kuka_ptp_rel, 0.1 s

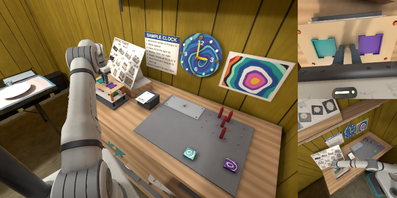R joints -64 60 49 0 71 -129, 375 656 150, 0 0 -100, 24 -97 0, 16. Torso joints 557. Camera 114 -206 660, 46 63 -63, 79 -61 -4

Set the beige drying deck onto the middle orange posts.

PTP_REL {A1 -0.01, A2 0.27, A3 -0.17, A4 0.00, A5 -0.08, A6 0.01}
GRIP(0.1)
